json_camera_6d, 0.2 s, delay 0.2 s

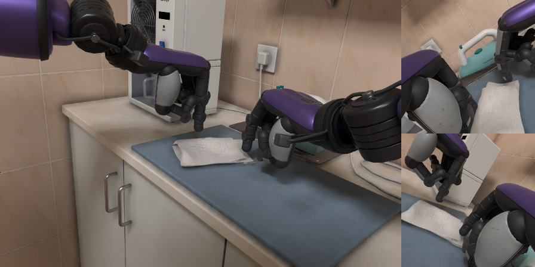R 126 44 780, -30 60 74, -12 -80 59, 0, tips 37 77 140, 37 104 219, 11 76 130, -17 70 116, -39 68 105. L -10 -25 830, 22 83 51, -71 49 -50, 0, tips 37 -77 140, 30 -83 218, 10 -76 130, -18 -70 115, -39 -68 104. Camera 1204, 7 -93 -37
{"right": {"position": [0.126, 0.044, 0.780], "rotation": [-0.945, -0.095, -0.312, -0.116, -0.796, 0.594], "gripper": 0.000, "thumb": [0.037, 0.077, 0.140], "index": [0.037, 0.104, 0.219], "middle": [0.011, 0.076, 0.130], "ring": [-0.017, 0.070, 0.116], "little": [-0.039, 0.068, 0.105]}, "left": {"position": [-0.010, -0.025, 0.830], "rotation": [0.669, 0.249, -0.700, -0.709, 0.494, -0.502], "gripper": 0.000, "thumb": [0.037, -0.077, 0.140], "index": [0.030, -0.083, 0.218], "middle": [0.010, -0.076, 0.130], "ring": [-0.018, -0.070, 0.115], "little": [-0.039, -0.068, 0.104]}}

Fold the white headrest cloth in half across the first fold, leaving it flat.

{"right": {"position": [0.124, 0.054, 0.783], "rotation": [-0.944, -0.095, -0.316, -0.119, -0.795, 0.595], "gripper": 0.000, "thumb": [0.037, 0.077, 0.140], "index": [0.037, 0.104, 0.219], "middle": [0.010, 0.076, 0.130], "ring": [-0.018, 0.071, 0.116], "little": [-0.039, 0.068, 0.105]}, "left": {"position": [0.029, -0.018, 0.843], "rotation": [0.673, 0.253, -0.695, -0.704, 0.508, -0.496], "gripper": 0.000, "thumb": [0.037, -0.078, 0.141], "index": [0.030, -0.084, 0.218], "middle": [0.010, -0.076, 0.130], "ring": [-0.018, -0.070, 0.115], "little": [-0.039, -0.068, 0.104]}}
